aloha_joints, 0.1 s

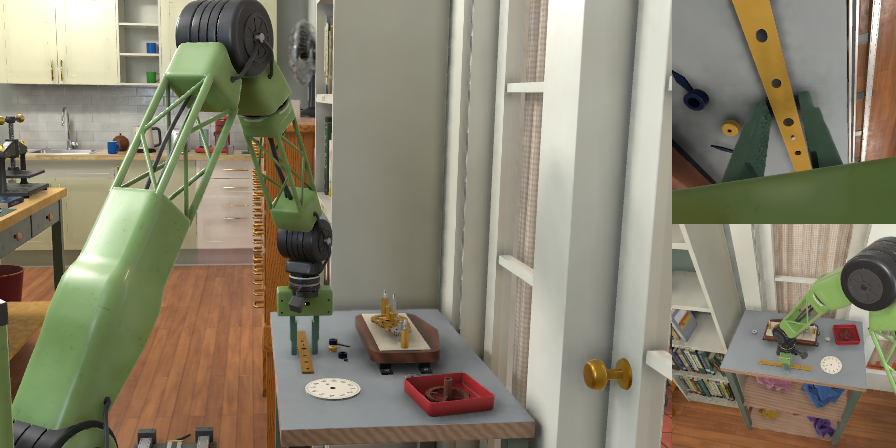R joints -17 32 118 0 30 -32, 708 201 -1, 0 0 -100, -76 65 0, 31. Torso joints 535. Base. Camera -353 -889 526, 72 68 -16, 69 -72 1
[-0.301, 0.560, 2.052, -0.001, 0.528, -0.560, 0.30, 0.535, 0.000, 0.000, 0.000]

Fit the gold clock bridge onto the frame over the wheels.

[-0.301, 0.562, 2.053, -0.001, 0.526, -0.560, 0.09, 0.535, 0.000, 0.000, 0.000]
